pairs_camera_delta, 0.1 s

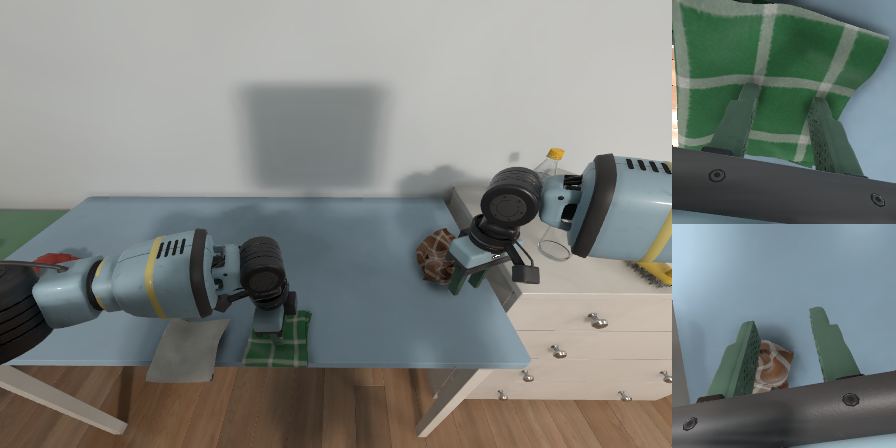R 256 120 505, 0 77 64, -94 22 -27, 40. L -121 225 548, 0 77 64, -2 -64 77, 40. Base. Head 0 40. Camera 1340, 0 -77 -64

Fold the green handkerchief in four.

R: position x=+0 y=+0 z=+0 | L: position x=-17 y=+12 z=-9 rotation rx=-0.5 ry=-0.2 rz=+0.2 grip=-1 | base forward=+0 left=+0 turn_left=+0.0
